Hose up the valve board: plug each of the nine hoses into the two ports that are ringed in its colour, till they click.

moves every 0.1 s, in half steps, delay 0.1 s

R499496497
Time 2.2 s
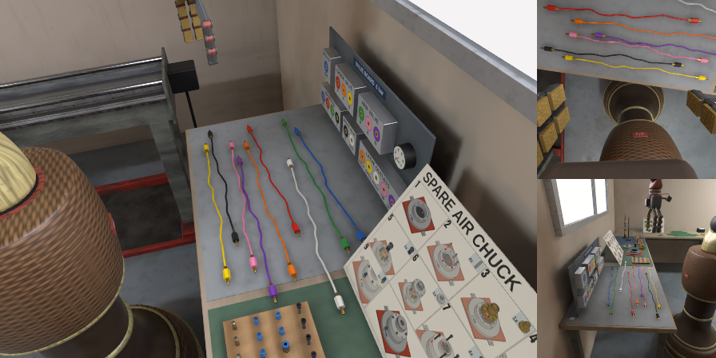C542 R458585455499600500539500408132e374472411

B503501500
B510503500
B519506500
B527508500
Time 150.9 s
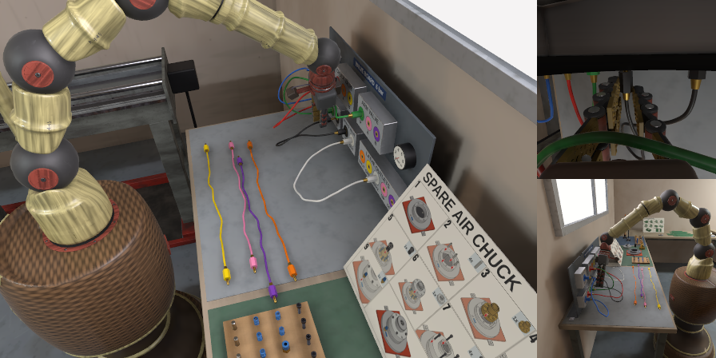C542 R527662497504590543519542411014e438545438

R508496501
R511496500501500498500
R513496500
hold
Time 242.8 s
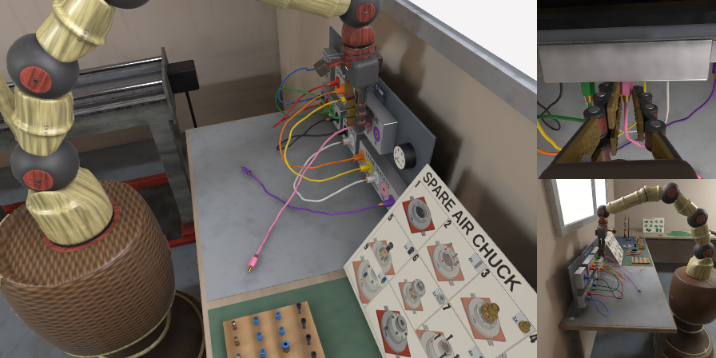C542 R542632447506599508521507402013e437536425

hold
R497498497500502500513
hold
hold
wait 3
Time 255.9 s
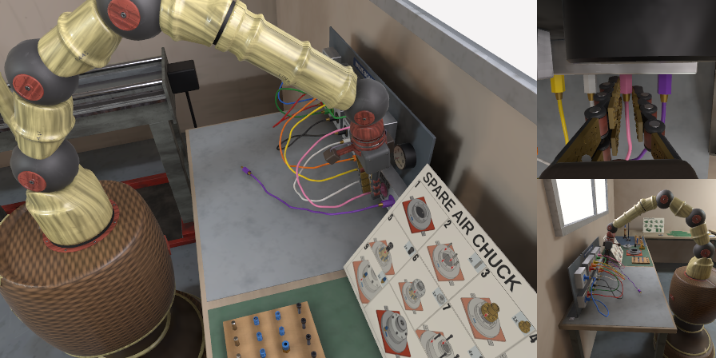C542 R547661418517597519522515404012e443543410

hold
R496498501500500500514
hold
hold
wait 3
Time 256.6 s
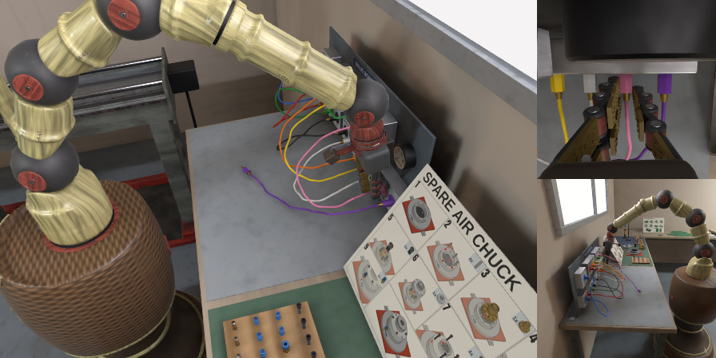C542 R547661418516597519522516404017e443543410

hold
hold
R496490499
R495478496
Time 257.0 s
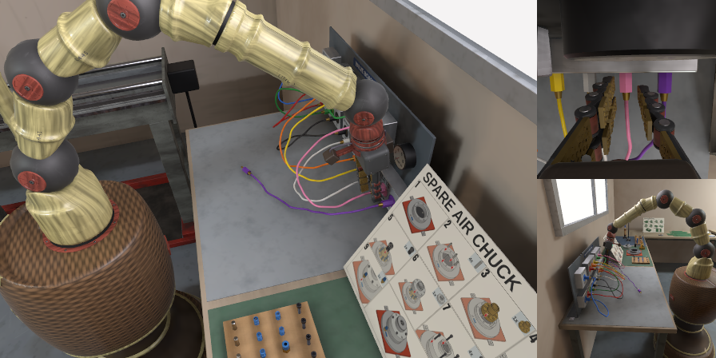C542 R547661418516597519522516404026e443543410

R489456494500496500500
R481432493498488499500
R474418495498480499500
R468418499497470501500
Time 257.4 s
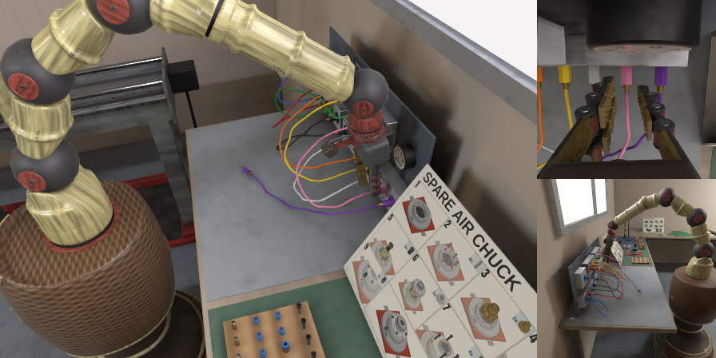C542 R545653417516597520526515405026e439539410

R461428507497464503500
R457434514497462503500
R450440522497462503500
R443446529497462503500
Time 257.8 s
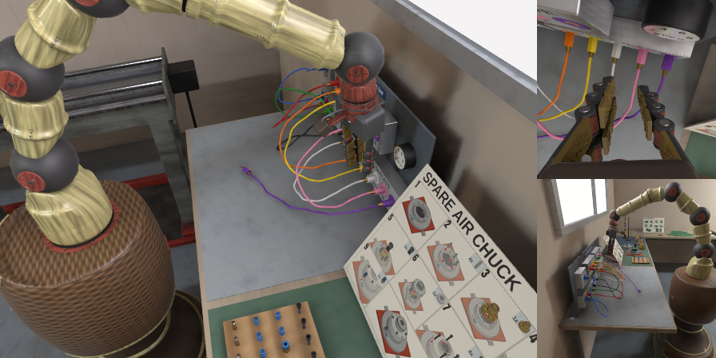C542 R537637418511597521548514413026e431532410

R439456535496462501500
R437464539496460501500
R435472545497460503500
R437480546497462503500
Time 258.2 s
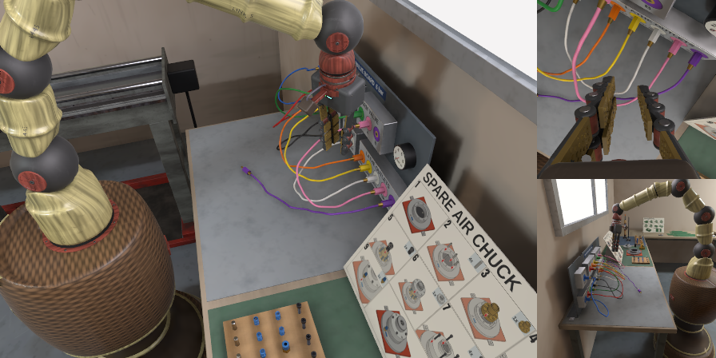C542 R523627425503598520574511433026e420525414

R436488547497462501500
R434494549496462501500
R434500549496462501500
R438506550498462499500
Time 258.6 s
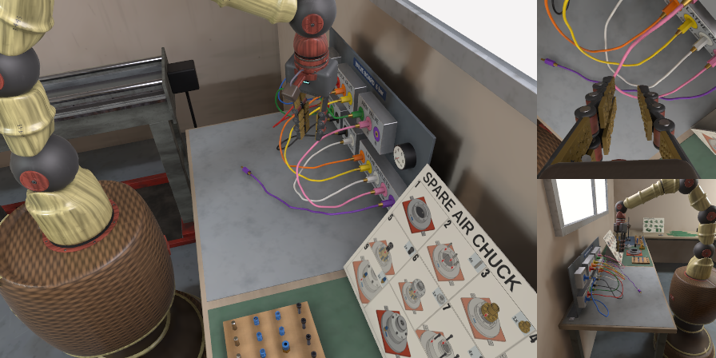C542 R509626435498599517589510456026e411521418

R440512549498464499500
R440518549497464501500
R441524547497462501500
R443530546498462499500
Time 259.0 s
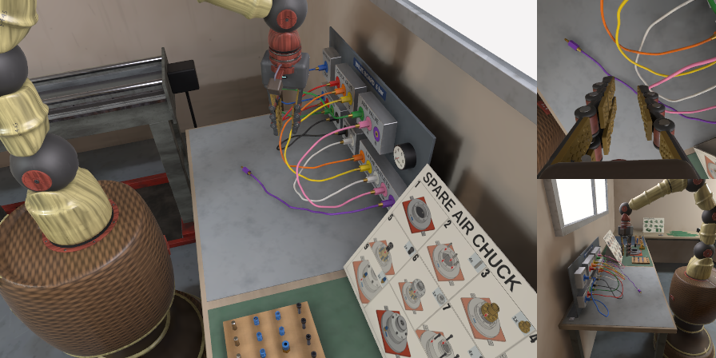C542 R498629445495599514597508479026e405520420

R446534544499462497500
R449538541499462497500
R452544538498464499500
R455550537498464499500
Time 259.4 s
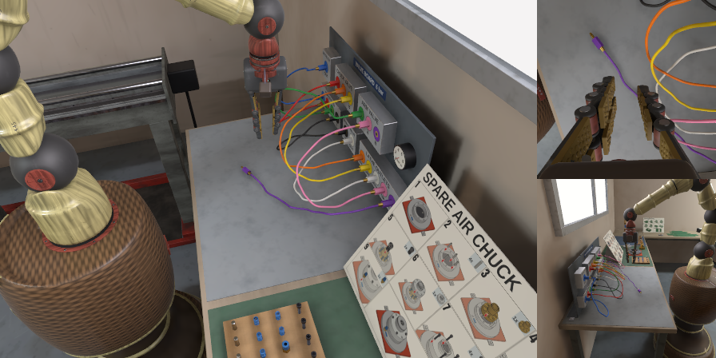C542 R485638455492599510599507511026e401520424

R458554534499462497500
R462558529499462497500
R468562525499464497500
R471566522499464496500
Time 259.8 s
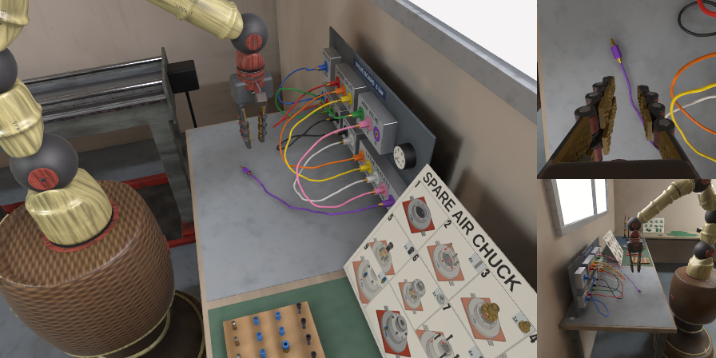C542 R476651463492599506592506538026e402522428

R477570517499466496500
R481572512501470498500
R487564506501480498500
R493544502501490498500
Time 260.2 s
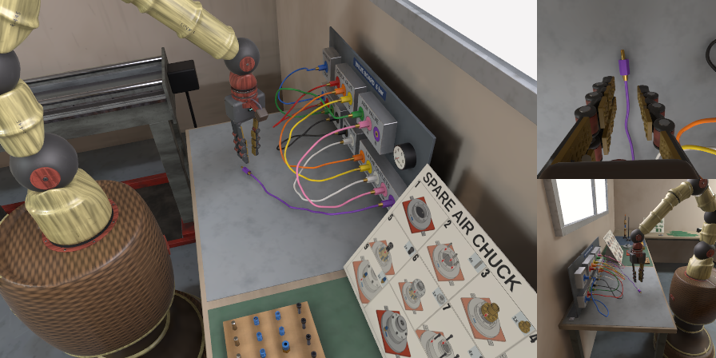C542 R472665466492600503582504557026e406526432

R496524499
hold
hold
hold
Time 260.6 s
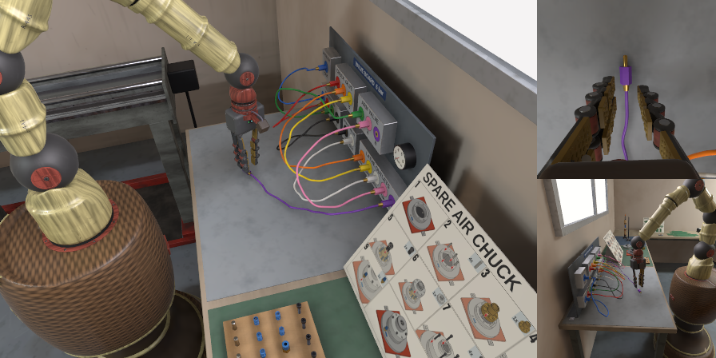C542 R471672467493600503579504561026e409528433

hold
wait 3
R499496496
hold
hold
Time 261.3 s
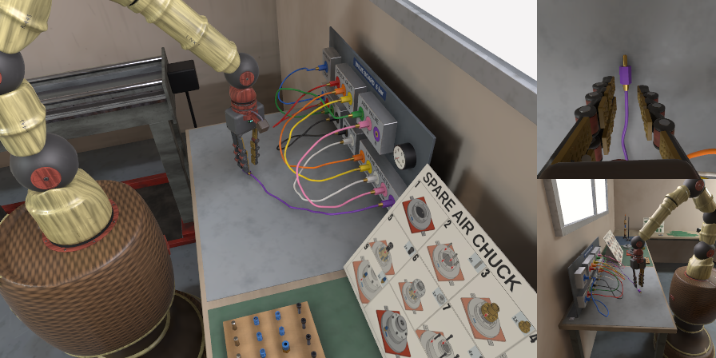C542 R471672466493600503579504561026e409528433

hold
R498508499500500500495
R496520501502502501500
R494530500
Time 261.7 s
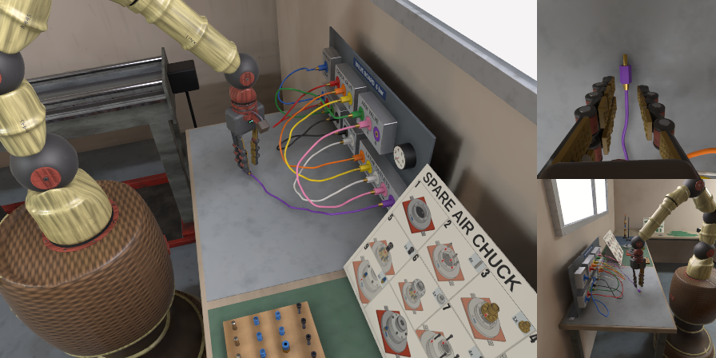C542 R471673466493600503579504561026e410529434

R494534498
R496528499
R498514499
R498504499
